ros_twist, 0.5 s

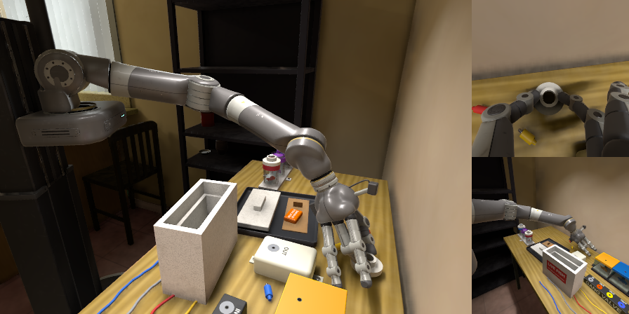R 810 -349 46, 44 -42 -80, -66 -75 3, 33, tips 0 -32 176, 30 114 166, 0 24 178, -30 117 163. Base. Camera 477 -831 478, 7 93 -35, 100 -8 -1

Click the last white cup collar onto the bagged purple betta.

twist: {linear: {x: -0.033, y: 0.189, z: 0.091}, angular: {x: 0.00, y: -0.01, z: 0.40}}
gripper: {position: 0.018}
thumb: {thumb_x: 0.000, thumb_y: 0.002, thumb_z: -0.001}
index: {index_x: 0.000, index_y: -0.002, index_z: 0.002}
middle: {middle_x: 0.000, middle_y: -0.003, middle_z: -0.001}
ring: {ring_x: 0.000, ring_y: -0.023, ring_z: 0.014}
cmd_vel: {linear: {x: 0.000, y: 0.000}, angular: {z: 0.000}}
